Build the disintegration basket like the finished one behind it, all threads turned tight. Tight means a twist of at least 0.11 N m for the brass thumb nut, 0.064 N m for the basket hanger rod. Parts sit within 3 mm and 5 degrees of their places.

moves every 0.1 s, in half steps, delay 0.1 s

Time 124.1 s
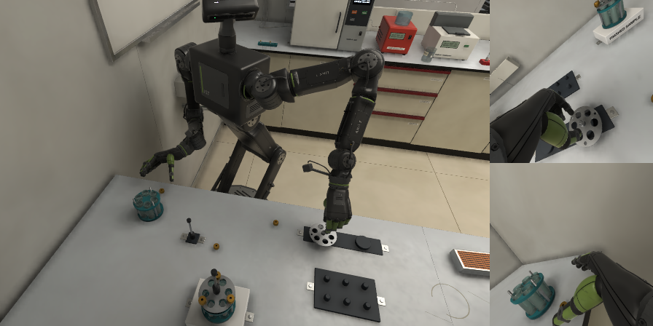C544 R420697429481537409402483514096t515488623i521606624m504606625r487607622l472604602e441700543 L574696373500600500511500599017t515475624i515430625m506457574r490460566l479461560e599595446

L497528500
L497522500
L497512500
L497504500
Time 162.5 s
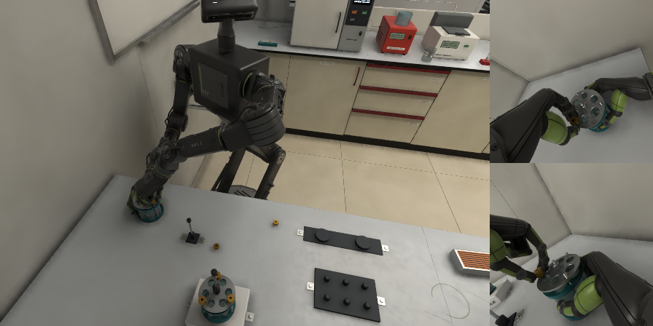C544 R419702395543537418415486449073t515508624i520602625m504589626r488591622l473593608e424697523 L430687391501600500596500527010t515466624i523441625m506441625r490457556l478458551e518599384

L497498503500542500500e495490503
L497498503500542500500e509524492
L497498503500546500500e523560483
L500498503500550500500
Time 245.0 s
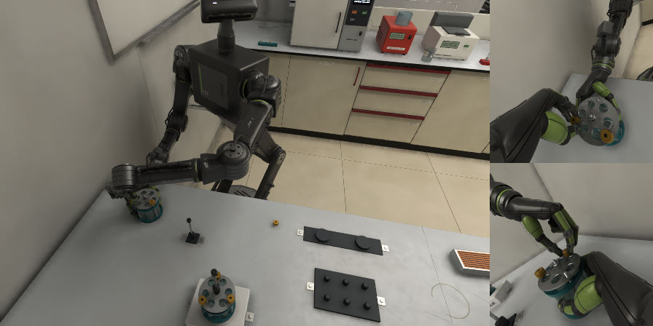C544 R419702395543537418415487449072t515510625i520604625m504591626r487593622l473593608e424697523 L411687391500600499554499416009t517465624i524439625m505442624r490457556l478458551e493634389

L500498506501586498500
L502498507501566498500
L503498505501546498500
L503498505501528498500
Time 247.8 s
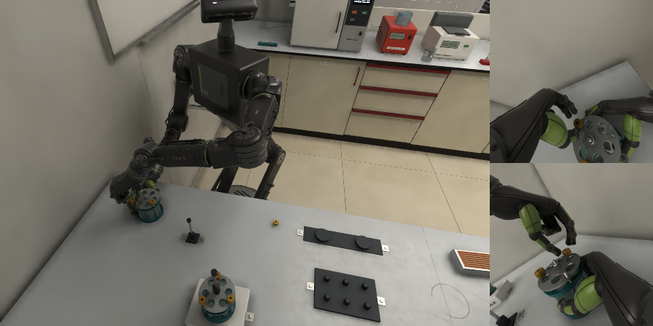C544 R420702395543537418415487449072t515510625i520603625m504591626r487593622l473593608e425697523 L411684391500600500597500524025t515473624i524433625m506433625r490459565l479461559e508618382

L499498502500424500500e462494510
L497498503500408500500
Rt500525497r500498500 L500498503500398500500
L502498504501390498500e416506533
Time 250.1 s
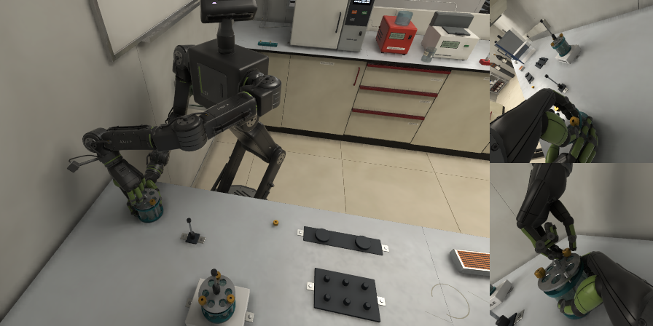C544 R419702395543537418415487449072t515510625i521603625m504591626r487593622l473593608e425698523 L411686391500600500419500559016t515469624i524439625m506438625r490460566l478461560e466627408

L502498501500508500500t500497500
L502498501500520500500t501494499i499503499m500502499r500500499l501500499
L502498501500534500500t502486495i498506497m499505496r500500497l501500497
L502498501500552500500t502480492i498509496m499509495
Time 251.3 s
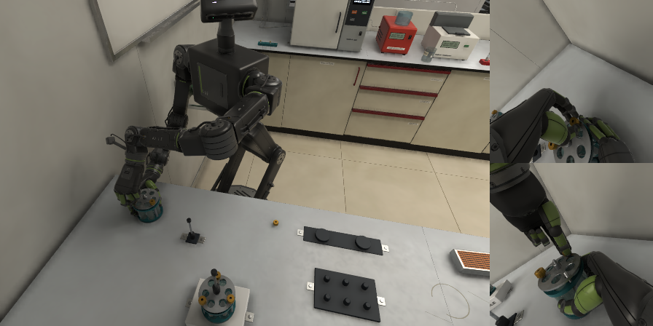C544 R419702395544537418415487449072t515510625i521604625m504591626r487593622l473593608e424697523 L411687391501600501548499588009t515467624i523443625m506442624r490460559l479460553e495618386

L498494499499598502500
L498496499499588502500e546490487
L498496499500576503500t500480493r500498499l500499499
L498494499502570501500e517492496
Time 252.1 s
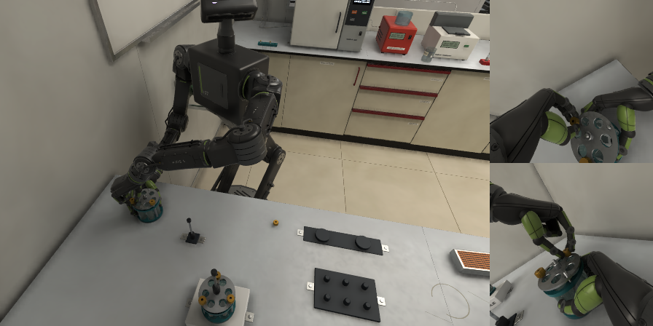C544 R419702395543537418415487449072t515510625i520604625m504591626r487593622l473593608e424698523 L412687391501600500599499489009t516467624i523443625m506442624r490458556l478458551e508620382

L498496499502568501500
L498496499502566501500
L497496500502556501500t497481493i498510497r499499499
L499496502500548500500
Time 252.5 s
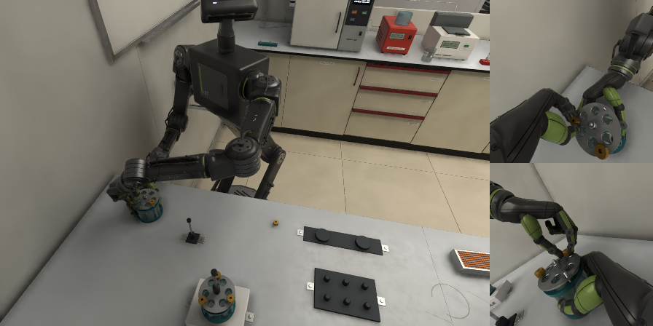C544 R419702395543537418415487449072t515510625i520604625m504591626r487593622l473593608e424697523 L412687391500600500583500444009t517466624i524441625m506442624r490458556l478458551e502630384

L499496502500546500500
L499496502500546500500t495482493i498511496
L499496502500544500500
L500496503500546500500
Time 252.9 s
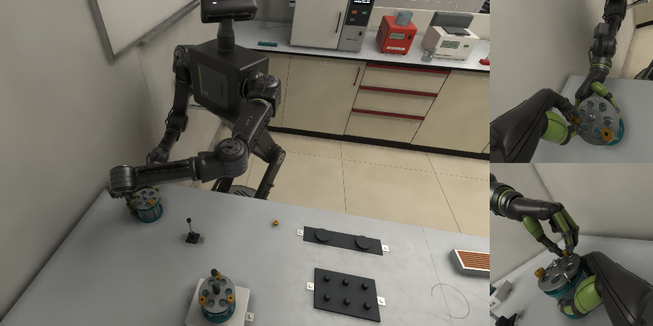C544 R419702395543537418415487449072t515510625i520604625m504591626r487593622l473593608e425697523 L411687391500600500558500419009t517466624i524441626m506442625r490457556l478458551e493632388

L500496503501546498500e438494531
Rr501496501 L500496503501546498500
L500496503500546500500
Rr501497500 L502496501500546500500
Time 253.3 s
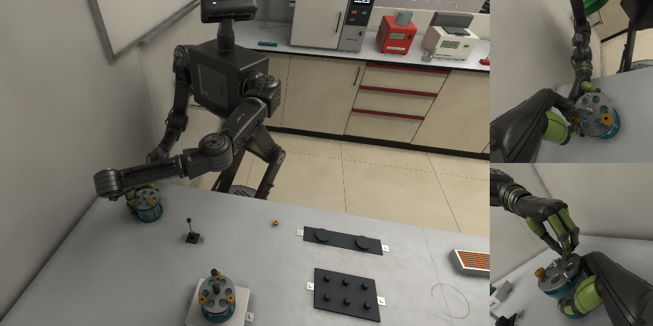C544 R419702395543537418415487449072t515510625i520604625m504591626r487593622l473593608e425698523 L411687391500600501527501404009t517466624i524441626m506442625r490457556l478458551e481631395

Rr500498500 L502496501498546499500t494482493
L502496504498532499500
Rr500497500
L505496504500504500500
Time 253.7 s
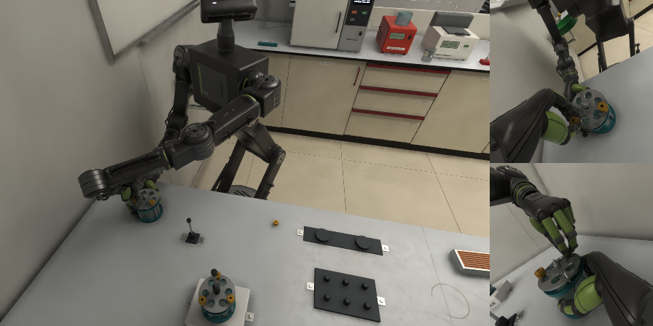C544 R419702395543537418415487449072t515510625i520604625m504591626r487594622l473593608e425698523 L411687391500600500501500400009t517465624i524441626m506441625r490457556l478458551e471630403

hold
hold
Lt493483493
Lt494486495i498509497m500507498
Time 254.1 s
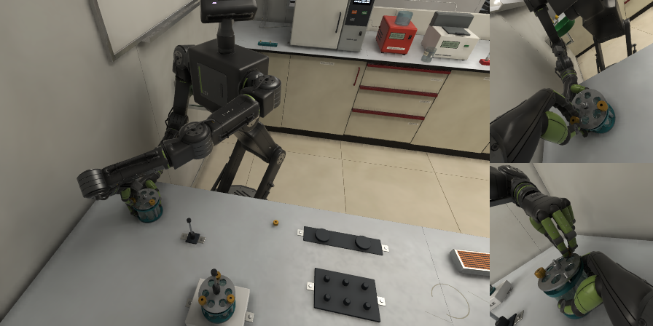C544 R419702395543537418415487449072t515510625i520604625m504591626r487594622l473593608e425698523 L411686391499600500499500400009t517465624i524441626m506441625r490457556l478458551e470630403

Lt498495498i499504499m500503499
Lt500501500i500499500m500499500
Lt500503500i500497500m500497500
Lt500505500i500496500m500495500
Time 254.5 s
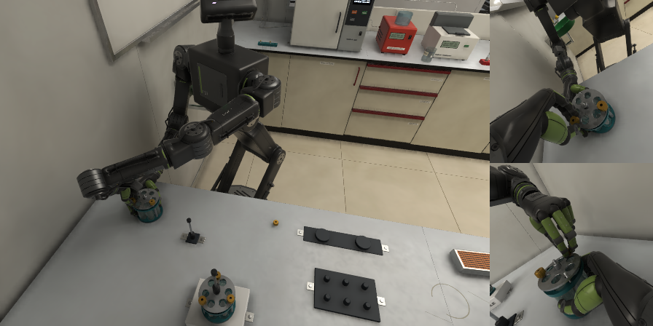C544 R419702395543537418415487449072t515510625i521604625m504591626r487593622l473593608e425698523 L411686391499600500499500400012t517467624i524439626m506440625r490457556l478458551e470630403

Lt499507500i500493499m500494499r500501502l500501501
Lt499504500m500494500r500502506l501502505
Li500497499m500497500r500501504l500501504
Li500501500r500501507l500501503
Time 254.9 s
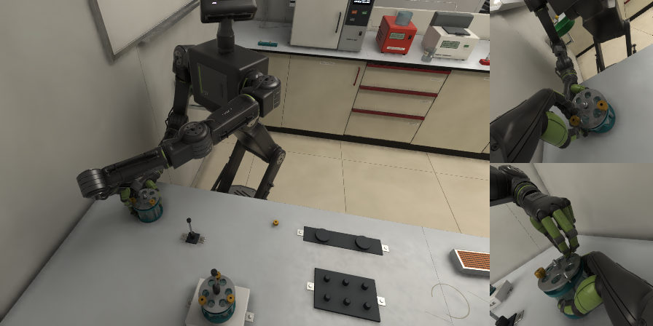C544 R419702395543537418415487449072t515510625i521604625m504591626r487593622l473593608e425698523 L411686391500600500499500400024t516472624i524432625m506433625r490459559l478460554e470630403

Ll501502503
Lr500501505l501502503
Lr500500502
Lr500500501
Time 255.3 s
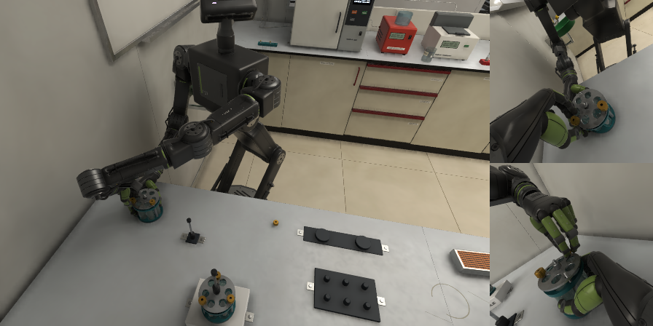C544 R419702395543536418415487449072t515510625i521604625m504591626r487593622l473593608e425698523 L411686391500600500500500400024t515472624i524434625m506433625r490460565l479462558e470630403

L503498503l500499501
hold
hold
Ll501500501
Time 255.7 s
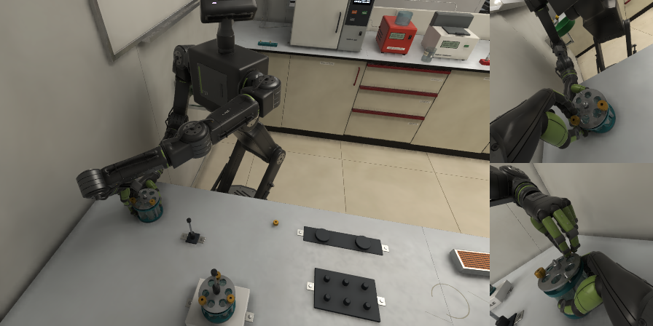C544 R419702395543536418415487449072t515510625i521604625m504591626r487593622l473593608e425698523 L411686391500600500500500400024t515472624i524434625m506433625r490460566l479461559e469630404

hold
hold
hold
hold
hold
hold
Rt500525497
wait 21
L505482504t500503500i500497500m501497500
L505466504
Rr500496501 L505450504
L506442502500498500500
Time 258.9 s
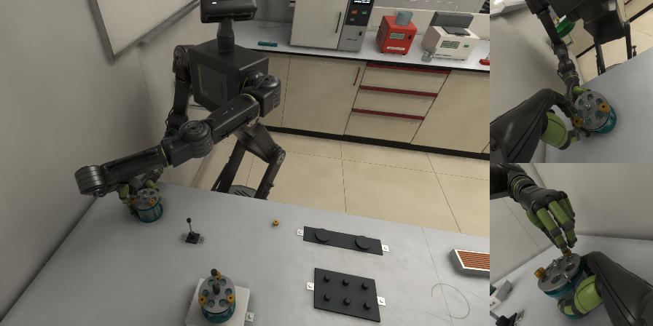C544 R419702395543536418415487449072t515510625i521603625m504591626r487593622l473593608e425698523 L411680391500600500499500400029t515475624i524431625m507430625r490460566l479461559e471627402

Rr500497500 L521450500500492500500
Rr500498500 L540462500500486500500e572482441
L554474499500480500500t500501501e591492438
Rr500497500 L568492498502474501500e606504441
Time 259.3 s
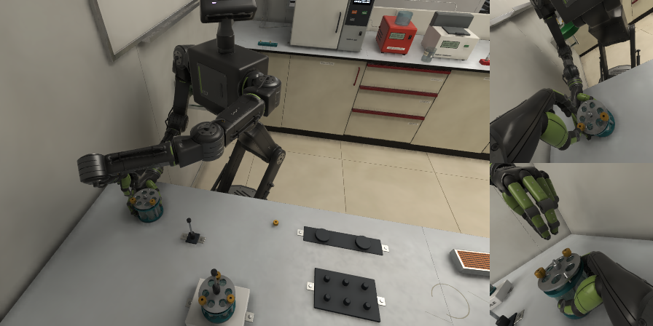C544 R419702395543537418415487449072t515510625i521603625m504591626r487593622l473593608e425698523 L418672390500600500509500400030t515475624i524431625m507430625r490460566l479461559e486624391

L582508497503468500500
L598516497501462498500
L610520498500456500500
L622522497502452501500
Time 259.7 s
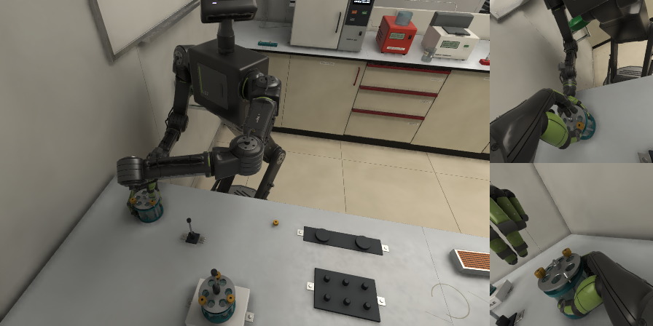C544 R419702395543537418415487449072t515510625i521603625m504591626r487593622l473593608e425698523 L439675389500600500537500407030t515476625i524431625m507430625r490460566l479461559e517627381

L626522498502452501500e663504504
L627524497501452498500e660498523
L625524497501452498500e652494539
Rr500496501 L625524497500450500500
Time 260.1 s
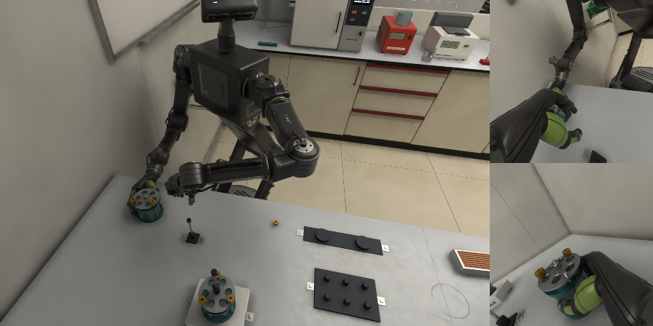C544 R419702395543537418415487449072t515510625i520603625m504591626r487593622l473593608e425697523 L467681388500600500569500427030t515476625i524431625m507430625r490460566l479461559e553627385

L625522497500450500500
Rr500497500 L626522495501450498500
Rr501498500 L624524494501452498500
L626524495500452500500
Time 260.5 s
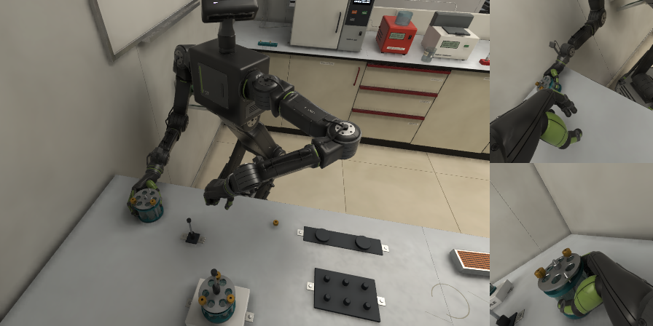C544 R420702395543537418415487449072t515510625i520603625m504591626r487593622l473593608e425697523 L494686387500600501591501458030t515476625i524431625m507430625r490460566l479461559e581622403

Rr500497500 L625522497500452500500e587470604
L623522496501452498500e570472603
Re500502497 L615520496501454498500
L602520498498460499500e536472581
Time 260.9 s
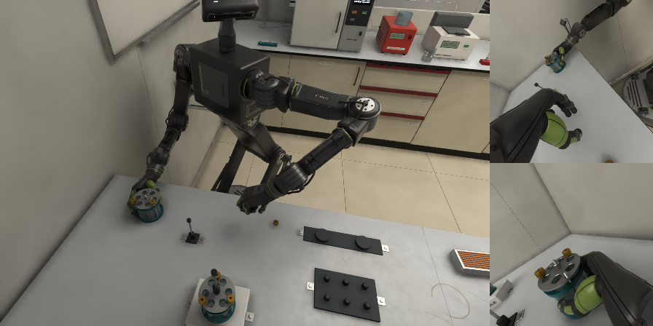C544 R420702395543537418415487449072t515510625i520603625m504591626r487593622l473593608e425697523 L521692385499600501600501494030t515476625i524431625m507430625r490460566l479461559e597616426

L585518500498466499500e525478566
L562516498500476497500
Rr501496501 L531522498501488498500
L508522499500496500500
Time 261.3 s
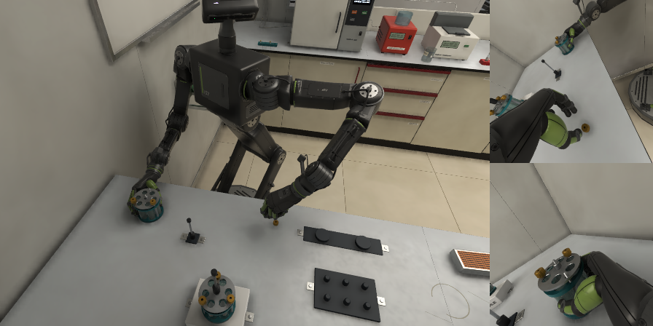C544 R420702395543537418415487449072t515510625i520603625m504591626r487593622l473593608e424698523 L535696385500600501599500513030t515476625i524431625m507430625r490460566l479461559e600613436

Rr500497500 L500512500
Rr500498500 L499502502
hold
Rr500497500
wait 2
L496498502
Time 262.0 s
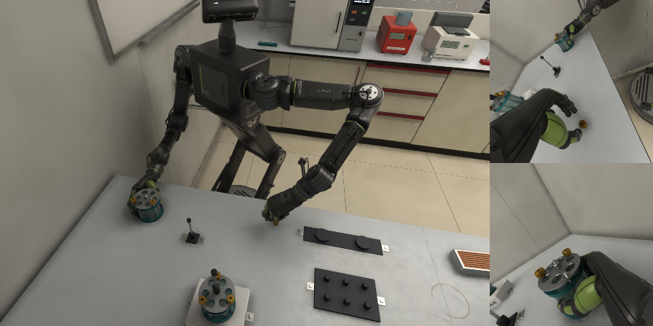C544 R420702395543537418415487449072t515510625i520603625m504591626r487593622l473593608e424698523 L535698385500600501599500513030t515476625i524431625m507430625r490460566l479461559e600614435

L495498503
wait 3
Rt499525497
hold
hold
L499500502
L499504502
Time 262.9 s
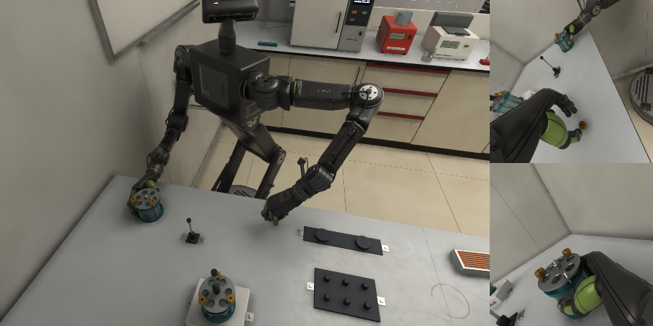C544 R420702395543537418415487449072t515510625i520603625m504591626r487593622l473593608e424698523 L534698385500600501599500513030t515476625i524431625m507430625r490460566l479461559e600613435

L499508502
L500510503498500499500
L500510503
L500508503
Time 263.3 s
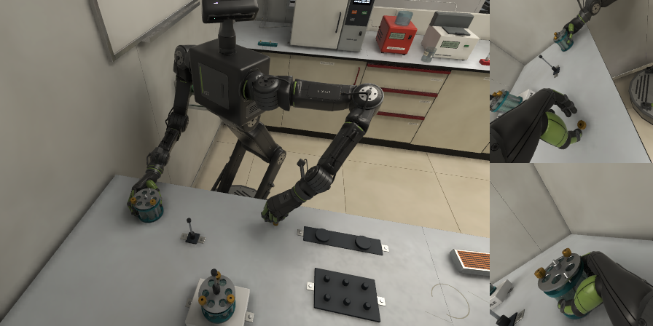C544 R420702395543537418415487449072t515510625i520603625m504591626r487593622l473593608e424698523 L534701385500600500599500513030t515476625i524431625m507430625r490460566l479461559e600614434

Rt500525497 L499508502
L499510502
L499510502
L499508502
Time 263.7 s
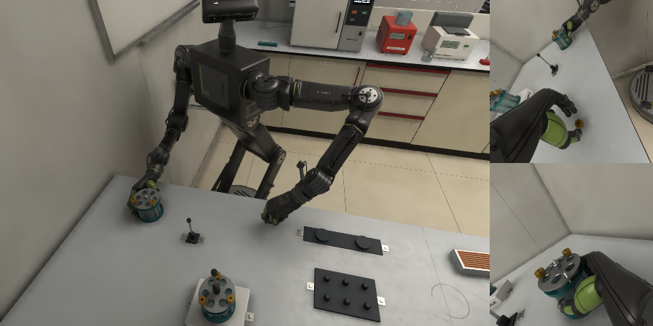C544 R420702395543537418415487449072t515510625i520603625m504591626r487593622l473593608e424698523 L535703385500600500599500513030t515476625i524431625m507430625r490460566l479461559e600615433

L500508503
L500508503
L499510502
L499510502
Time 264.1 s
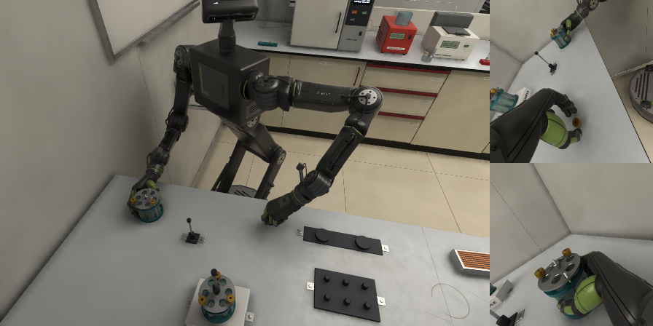C544 R420702395543537418415487449072t515510625i520603625m504591626r487593622l473593608e424698523 L535705385500600500599500513030t515476625i524431625m507430625r490460566l479461559e599615432

L499508502
L499504502
hold
hold
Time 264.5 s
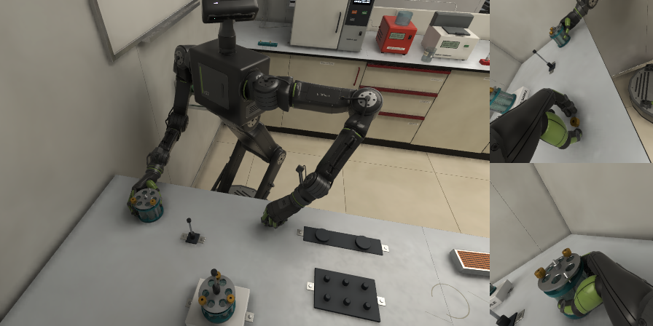C544 R420702395543537418415487449072t515510625i520603625m504591626r487593622l473593608e424698523 L535707385500600500599500513030t515476625i524431625m507430625r490460566l479461559e599616431

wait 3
Lt500493500i500506500m500505500
Lt500497499i500502500m500501500
Lt500492498i499503499m499503499r500500499l500499499
Rr501496500 Lt500495500i500505500m500505500r500500501l500499500
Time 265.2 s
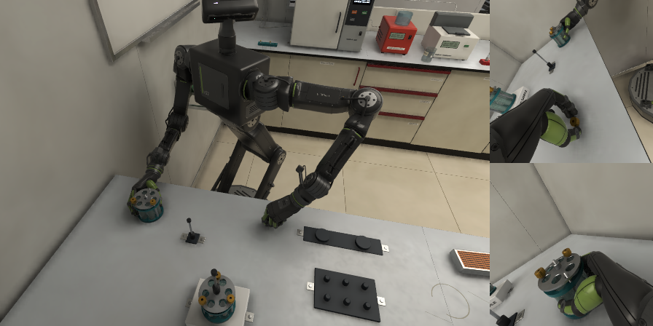C544 R420702395543537418415487449072t515510625i520603625m504591626r487593622l473593608e424698523 L535707385500600500599500513023t515471624i524434625m507433625r490460566l479461559e599616431

Lt500498500i500504500m500504500
Lt500499501m500504501r500500501l500500501
Lt500497500i500504500m500504500
Lm500505500
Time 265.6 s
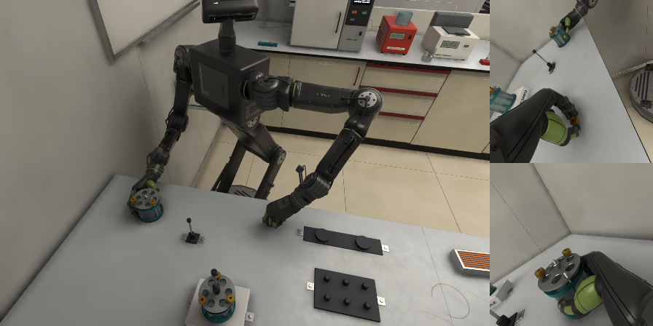C544 R420702395543537418415487449072t515510625i521603625m504591626r487593622l473593608e424698523 L535707385500600500599500513015t515468624i524439625m506438625r490460566l479461560e599616431

Li500501499m500501499
Lt500492498i499502499m500503499r500500498l500500498
Lt501487495i499504498m499505497r500500497l501500497
Lt501487495i499506498
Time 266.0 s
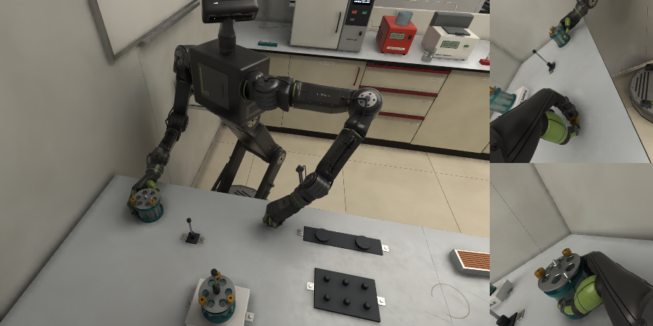C544 R420702395543537418415487449072t515510625i521603625m504591626r487593622l473593608e424698523 L535707385500600500599500513011t515466624i524440625m506439625r490460565l479461558e599616431

L499494502t501488496i499507498m499507497r500500497l501499497
L499478502i498508498r500500497
L494462498500496500500l500500498
Rr500496501 L471460488500486500500r500500497l500500498
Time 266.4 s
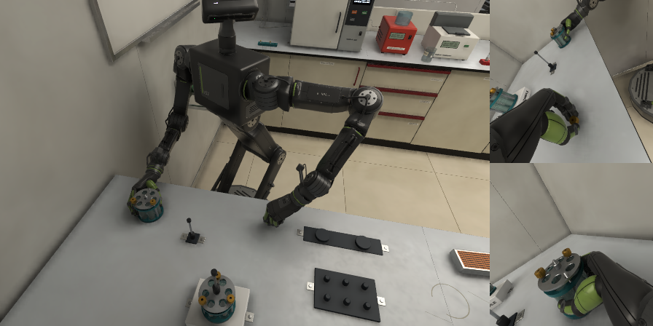C544 R420702395543537418415487449072t515510625i521603625m504591626r487593622l473593608e424698523 L534703385500600500599500514010t515465624i523440625m505440624r490460561l479460555e600614432

L447468475500474500500
L436476471500468500500r500499497l500499498
Rr500498500 L434480469500466500500
L434482469500466500500
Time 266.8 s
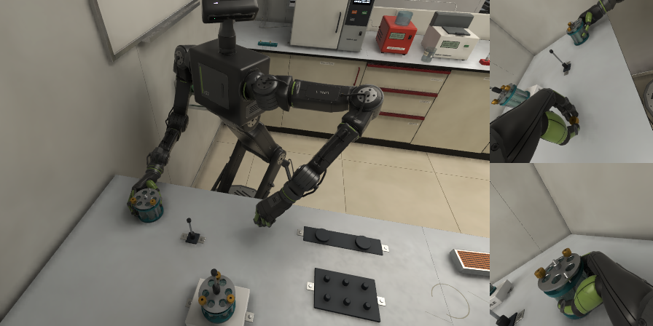C544 R420702395543537418415487449072t515510625i520603625m504591626r487593623l473593608e424698523 L522698378501600500594499535010t515465624i523441625m505441624r490459558l479459553e595610424

L433484471500468500500r500499498l500499498
Rr500497500 L433482471499466502500e482532460
L434482469499464502500e477546459
L427478471500460500500m501505498r500499499
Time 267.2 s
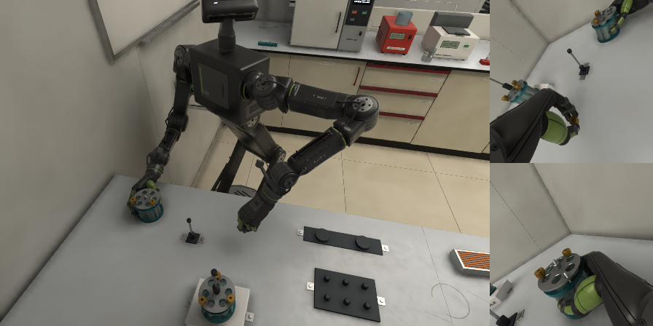C544 R420702395543537418415487449072t515510625i520603625m504591626r487593622l473593608e424697523 L508695371501600500582499557010t515465624i523441625m505441624r490458557l478458551e590616414

L414476483500452500500
L404472501499444502500
L413472546499444502500
L424472588500446500500e413532430
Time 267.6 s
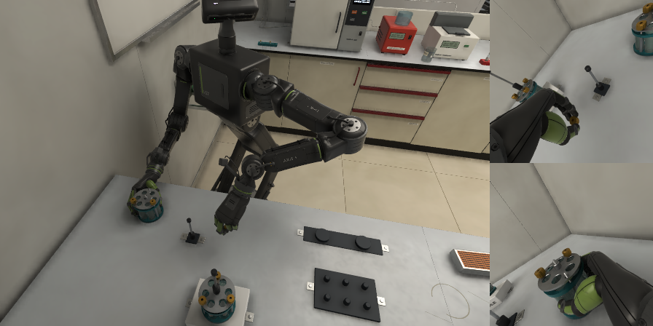C544 R420702395543537418415487449072t515510625i521603625m504591626r487593622l473593608e424698523 L488690373500600501554499584010t515465624i523441625m506440625r490458556l478458551e577625399

L434474607500446500500
L432474605500446500500
L421476585501444498500e313542435
L409474562501440498500e294512454
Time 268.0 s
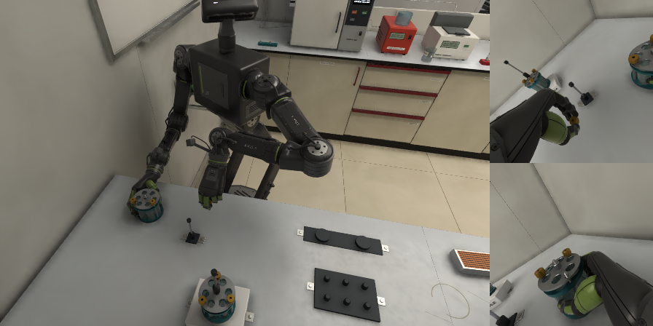C544 R420702395543537418415487449072t515510625i520603625m504591626r487593622l473593608e424697523 L473684393499600500517500599010t515465624i523441625m506440625r490458556l478458551e545634384

L400472543501436498500e296462476
L396470529501436496500e311420501
Re498500499 L395466523500436497500e333414525
L395466523500434500500e354428543
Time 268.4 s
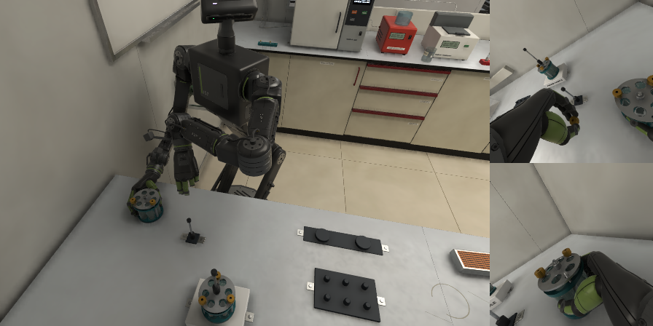C544 R419702395543537418415487449072t515510625i521603625m504591626r487593622l473593608e424698523 L450678400501600500469501595010t515465624i523441625m507440625r490458556l478458551e504621383

L395468523502436501500e369446556
L398470523502438501500e383458565
L408480521500444500500e401466568
L423494515499454502500e415476567
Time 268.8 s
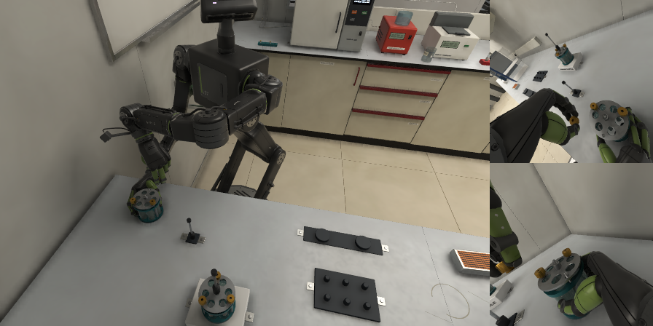C544 R419702395543536418415487449072t515510625i521603625m504591626r487593622l473593608e424698523 L428673404501600500429501571010t515465624i523441625m507440625r490458556l478458551e478611397

L452520509500472503500e445486548
L482542503500488503500e472496526
L497544500e484500515
L503534500e491504508
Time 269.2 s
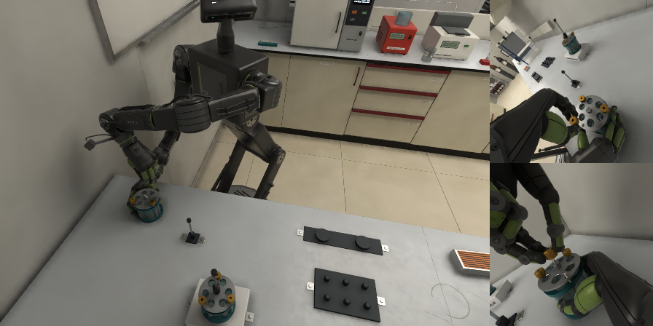C544 R419702395543536418415487449072t515510625i521603625m504591626r487593622l473593608e425698523 L421680405501600500420500560010t515465624i523441625m507440625r490458556l478458551e470609405

L503516500
hold
hold
hold
hold
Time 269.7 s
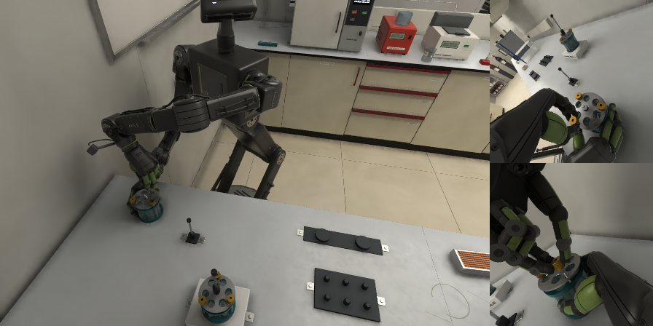C544 R419702395543536418415487449072t515510625i520603625m504591626r487593622l473593608e424697523 L421682405500600500420500560010t515465624i523441625m507440625r490458556l478458551e469609405

hold
L504498501
hold
L504498501
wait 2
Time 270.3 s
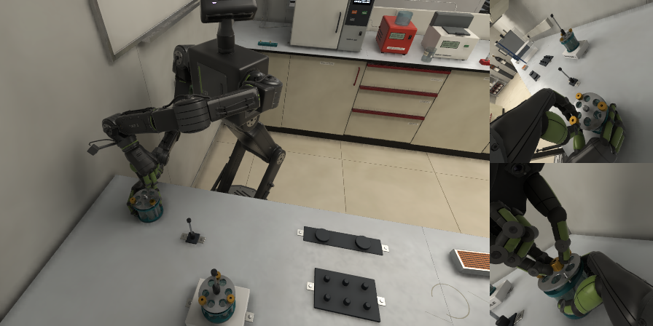C544 R419702395543536418415487449072t515510625i521603625m504591626r488593622l473593608e424697523 L422682405500600500420500560010t515465624i523441625m507440625r490458556l478458551e470609404

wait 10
Rr501497500
Rt499525497
hold
hold
hold
L502500504
L502504504
L502508504
L500508503
L500506503
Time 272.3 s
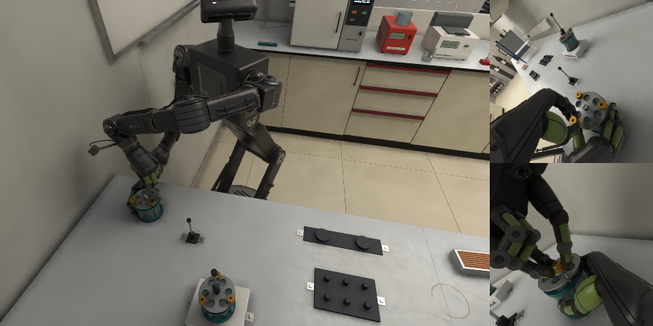C544 R419702395543536418415487449072t515510625i521603625m504591626r488593622l473593608e424697523 L421684406500600500420500560010t515465624i523441625m507440625r490458556l478458551e469610405

L502506501
L503506500
L502504501500502500500
Rr500496501 L502502501500514500500
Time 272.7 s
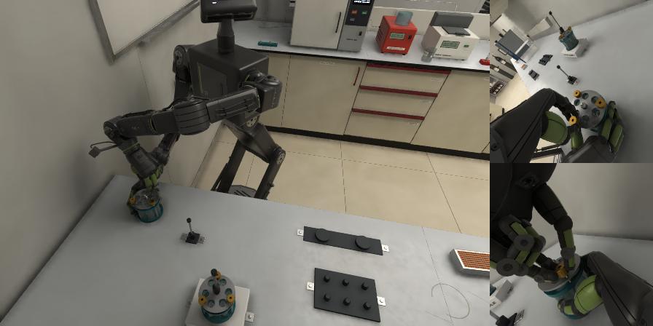C544 R419702395543536418415487449072t515510625i521603625m504591626r488593622l473593608e424697523 L421686406500600500420500561010t515465624i523441625m507440625r490458556l478458551e469611405

Rt500525497 L503502503500530500500t503488496i499508497m499505498
Rr500497500 L503500503500548500500
Rr500498500 L503498500500566500500
L501498498499584502500t501488496m500503499e531468479
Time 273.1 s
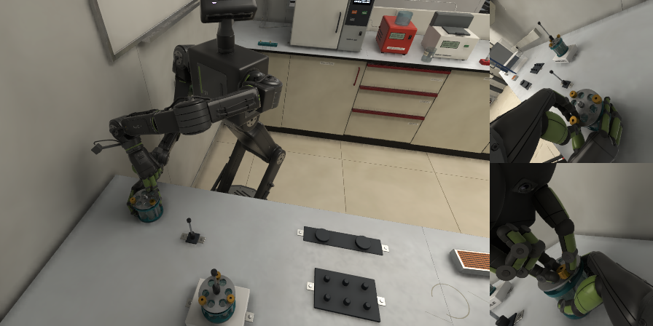C544 R419702395543536418415487449072t515510625i521603625m504591626r487593622l473593608e425697523 L421686406500600500441500580010t516466624i524441625m506441624r490458556l478458551e472608402

Rr500497500 L500498500500596500500t500492498i499505498m500501500r499499499e547476467
L500498500500602500500
L500498500499604502500t500490497i499506498m500502500
L500498500499604502500t501488496
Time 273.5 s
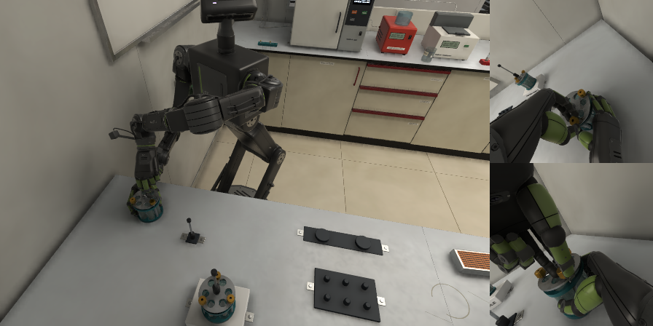C544 R419702395543536418415487449072t515510625i521603625m504591626r487593622l473593608e424698523 L421686406500600500510500600010t515467624i524441625m505441625r490457556l478458551e484604394

L500498500500604500500t501487496m500503499
L500498500500604500500t502487496e580492466
L499498502500604500500
L499498502500598500500e560490483
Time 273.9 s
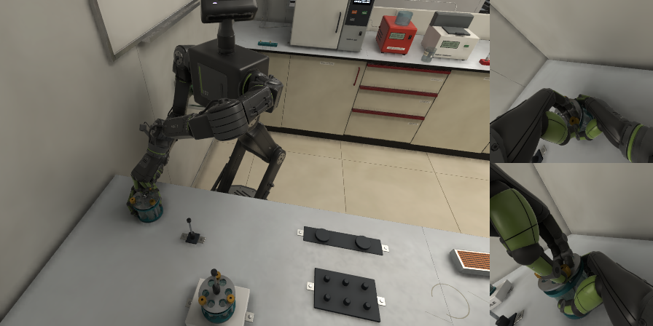C544 R419702395544537418415487449072t515510625i520603625m504591626r487593622l473593608e424697523 L421686406501600500578499562010t515466624i524442625m505441625r490457556l478458551e501602387

L499498502502590501500
L499498502502574501500e513468506
L497498503500552503500
L499498504499540502500
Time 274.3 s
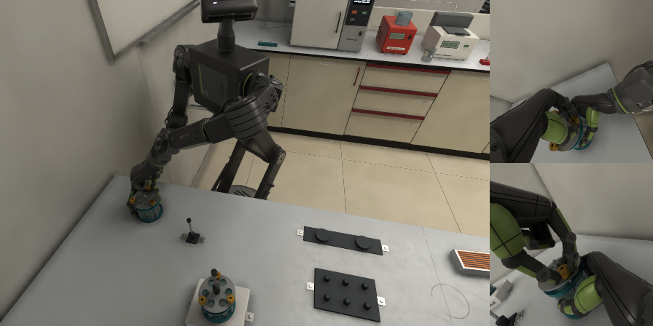C544 R419702395544537418415487449072t515510625i520603625m504591626r487593622l473593608e424697523 L422686406501600500600499506010t516466624i524442625m505441625r490457556l478458551e506596387

L497498503500534500500e491486508
L497498503500532500500
Rm500490499 L497498503500534500500e525560474
L497498503500542500500t500487496
